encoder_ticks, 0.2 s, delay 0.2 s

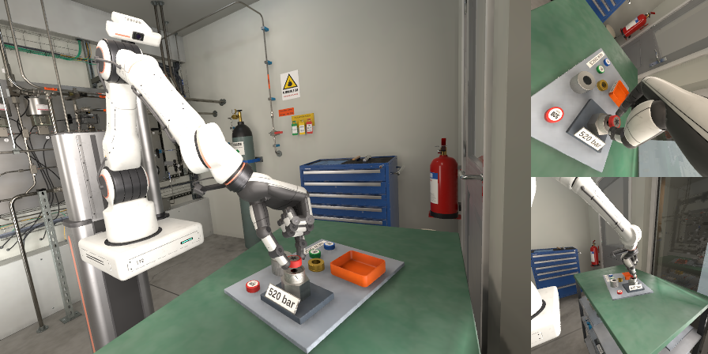R joints 6 16 116 49 46 -148, 626 67 113, 35 -8 -93, 23 97 0, 14, tips 21 40 177, 22 89 178, 10 61 97, -14 57 87, -30 57 78. Torso joints 540. Base. Camera 915 -379 364, -60 79 -14, 80 59 -10
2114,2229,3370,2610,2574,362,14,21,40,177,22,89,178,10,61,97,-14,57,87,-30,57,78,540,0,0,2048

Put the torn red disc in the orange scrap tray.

2056,2308,3242,2516,2673,342,0,22,46,176,23,84,177,9,61,94,-15,59,83,-30,57,76,540,0,0,2048
